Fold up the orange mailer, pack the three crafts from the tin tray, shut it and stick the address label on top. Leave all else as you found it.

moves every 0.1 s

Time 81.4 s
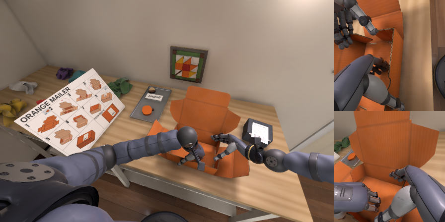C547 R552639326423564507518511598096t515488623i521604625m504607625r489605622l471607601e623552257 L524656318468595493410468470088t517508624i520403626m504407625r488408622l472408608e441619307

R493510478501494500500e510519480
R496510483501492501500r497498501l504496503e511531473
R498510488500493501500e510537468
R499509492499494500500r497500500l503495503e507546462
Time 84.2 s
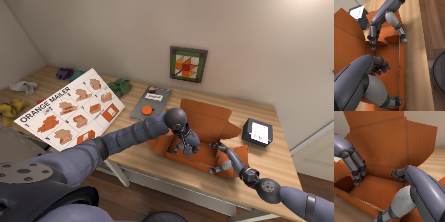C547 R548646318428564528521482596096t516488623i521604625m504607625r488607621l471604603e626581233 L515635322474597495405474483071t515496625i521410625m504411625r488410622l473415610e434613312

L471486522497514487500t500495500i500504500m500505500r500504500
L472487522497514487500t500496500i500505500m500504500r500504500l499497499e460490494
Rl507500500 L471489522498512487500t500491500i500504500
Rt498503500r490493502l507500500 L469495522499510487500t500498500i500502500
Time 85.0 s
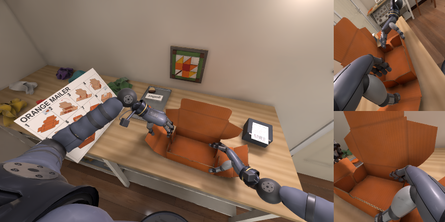C547 R548646318428564528521482596096t516491623i521604625m504607625r488607621l471604602e626581233 L488629340512599495402512517058t515489625i521416626m504416625r488415622l473417611e401603304

L466501522500508488500m500499500
L466502521499509488500
Rr490493503 L465505520498508487500
L462510520497506486500
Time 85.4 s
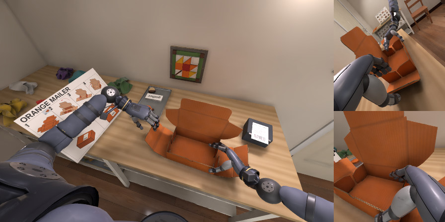C547 R548646318428564528521482596096t516491623i521604625m504607625r488608621l471604602e626581233 L473630349531595491409532527059t515490625i521416626m504416625r488415622l473417611e395601300

Rr490492503 L463517519496505485500
Rl507501499 L470524517495505486500
L485532512495504487500
Rr490491502 L503540506496502489500
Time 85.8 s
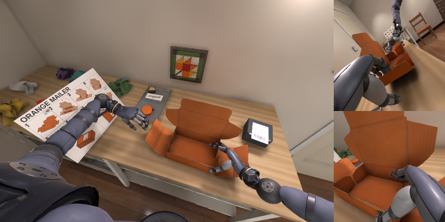C547 R548646318429564528521482596096t516491623i521604625m504607625r488608622l471604602e626581233 L464641355550585482421553529059t515490625i521416626m504416625r488415622l473417611e399605300

L512536502497501493500
Rl506501499 L509518501
Rr489491501l506500499 L503504500500500500500
hold
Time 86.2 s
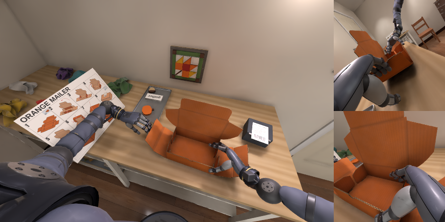C547 R548646318429564528521481596096t516491623i521604625m504607625r488606622l471604602e626581233 L466647354554582481423558528059t515490625i521416626m504416625r488415622l473417611e405609301

Rl506500500
Rr490493502l506500500
L501502502
Rr490494502l507498501
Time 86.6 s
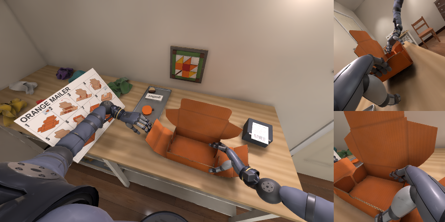C547 R548646318429564528521481596096t515491623i521604625m504607625r487606621l470604603e626581233 L466648355554582481423557528059t515490625i521416626m504416625r488415622l473417611e405609300

L501501502
hold
hold
hold
Rr490494502
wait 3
Rl506498501
L504499501r500501500l499498498
Rl506497501 L513494499t500495500i500502500m500502500
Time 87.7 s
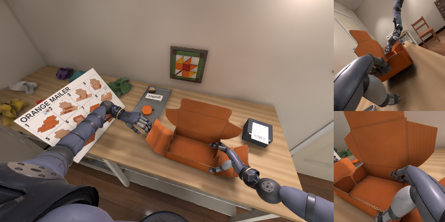C547 R548646318429564528521481596096t515491623i521604625m504607625r487607622l470603603e626581233 L467647355554582481423557528059t515490625i521416626m504416625r488415622l473415611e405610301

L522490496499501500500t500500499i500500499m500501500
Rr490494501l506498501 L526490494i500501500
Rl506499500 L528491493t499500500m500501500r500502500l500501500
Rl506500500 L530495491t500494500i500503500m500502500
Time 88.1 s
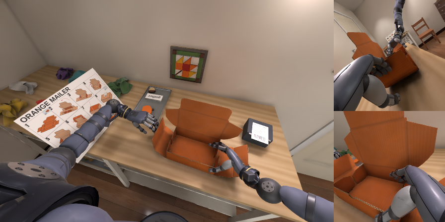C547 R548646318429564528521481596096t515491623i521604625m504607625r487606622l471602603e626581233 L477643352554582480423557529058t515489624i521416625m504417625r488416622l472415609e407611300

L530499490t501486499i500507499m500504499r500504500l500503500
Rl506499500 L529501490500500500500t502476496i500513499m500507499
Rr491495501l505500500 L527502491t501478496i500512499m500507499r500504500l500503500
L524504493t499508501i500498501m500501501
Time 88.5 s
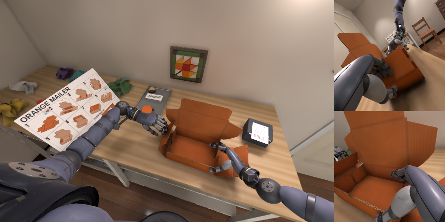C547 R548646318429564528521481596096t515491623i521604625m504607625r487606622l471603603e626581233 L490642347554582480423557529026t516467621i521429624m504424624r488420622l472418609e411615299

L522504493m500498502
Rl505500500 L524502493t499517503i500491501m500497501
L524501493t500506501l500501500
L523499493i500499500
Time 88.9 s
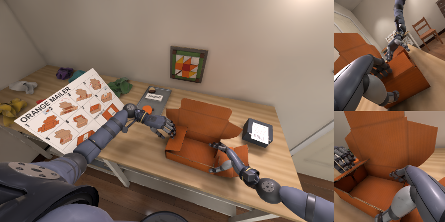C547 R548646318429564528521481596096t515491623i521604625m504607625r487607621l470604603e626581233 L500643344554582480424558529046t515484624i521421626m504423625r488422622l472419609e415617298

L520498494i500502500
L516498495
L512499497501500501500t500499500i500501500r500501500l500501500
L508501499502500504500t500493499i500502499m500501500r500505500l500505500
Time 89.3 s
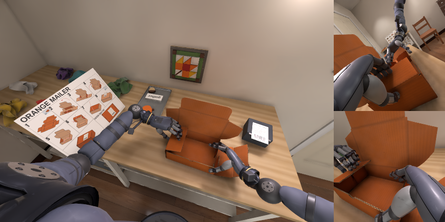C547 R548646318429564528521481596096t515491623i521604625m504607625r487607621l470604603e626581233 L506641341553582480423557529049t515487625i521422626m504423625r488422622l472420609e418618298

L507504499503500508500t500488499i500503500m500502500
L507506499504500512500
Rt500502501r492495502 L508506499505500514500i500501500e497492512
L507506499506500514500
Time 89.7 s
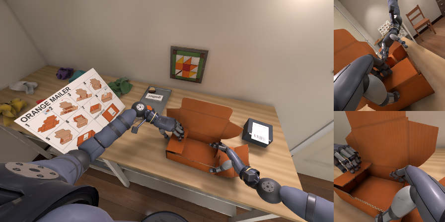C547 R548646318429564528521481596096t515490623i521604625m504607625r487607621l470604602e626581233 L507643341539591486415541532046t515485624i521425625m504424625r488427622l472425609e417616302

L507506499506500513500
Rr492494502 L506507499506500513500
L506507499507500512500t500489499i500501500
Rt500502500 L505507499507500511500t500488499
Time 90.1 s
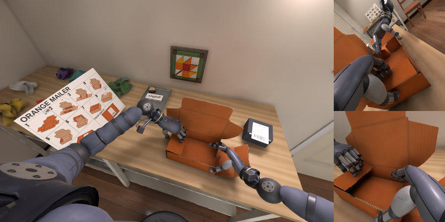C547 R548646318429564528521481596096t515490623i521604625m504607625r487608622l470604602e627581233 L508644341520598496409520535044t516484624i521425625m504425625r488427622l472425609e417613306

Rr492493502 L504507499506499510500t500487498i500502500
L503508499505499509500t500486498i500502500m500501500
Rt500502501r493493502 L503508499505500508500t501486498i500503500
Rt500502501 L502507500505500507500t501486498i500506499m500504500r500503500l500503500
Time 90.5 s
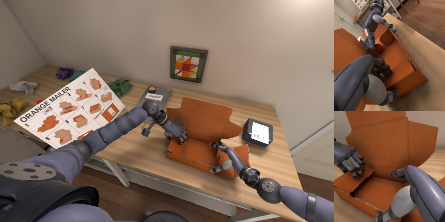C547 R548646318429564528521481596096t516490623i521604625m504607625r487607622l470604602e626581233 L508647340506600506406504535038t515479624i521426625m504425625r488427622l472425609e418612308

L502507500505500506500t501486498i500507499
L502509500505500505500t501485497m500504499r500503500l500503500
Rt499502500 L502509500505499504500t502483497i500507499m500504499r500502500l500502500
L501510499504499502500t502482496i500507499m500504499r500502500l500502500
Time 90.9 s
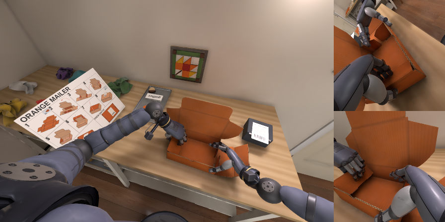C547 R548646318429564528521481596096t516490623i521604625m504607625r487607622l470604602e626581233 L508649341499599513406495535031t515477624i521430625m504429624r488430622l472428609e419612309

Rr493493501 L501511499504500499500t502481496r500502500l500502500
Rt499502501 L501512499504501498500t503480495i500506499m500503500r500503500l500503500
Rt499502501 L501512499504501498500t503478494m500503500
L501514499504501496500t503478493i500504499m500503499r500502500l500502500
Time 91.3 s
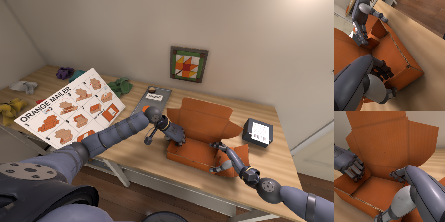C547 R549646318429564528521481596096t515490623i521604625m504607625r487606621l470604602e627581233 L507652341500598521406493534022t515473623i521437624m504434624r488433622l472431609e417612306

L500515499504501494500t503478493i499504499m500503499r500502500l500502500
Rt500503500 L500515499504502493500t503477493i499505499
L500515500503502494500t503477493i500506499
Rr494495502l506499501 L500512502502501497500t504476492m500501500
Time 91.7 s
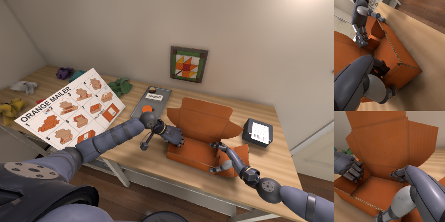C547 R549646318429564528521481596096t516491623i521604625m504607625r487606621l470604602e627581233 L506655341510596527406500535019t514470623i520437623m504436623r488435622l472433609e412613302

Rt500502501l506499501 L500510503501500499500t504476492i500507498
Rl506499501 L501509505t504476492i500508498m500502500
Rl506498501 L500508507500501499500t504476491
Rl506498502 L500508508501501499500t504476490i500509497
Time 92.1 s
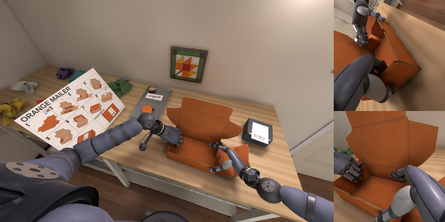C547 R548646318429564528521481596096t516491623i521604625m504607625r488607621l471606601e627581234 L506655343512595529407501536015t514466622i521436624m504436624r488435622l472433609e411613301

Rt499501500l506497502 L501508507503500498500t504474489i499513496m500506498r500503500l500503500
Rl506497502 L500509504507500496500t504475490i499515496m500507498
Rr493493502l506497502 L499509502511501495500t503484495i499510498m500505499r500501500l500501500
Rl506497502 L500507503513501494500t501497499i500502500m500501500r500499500l500498500
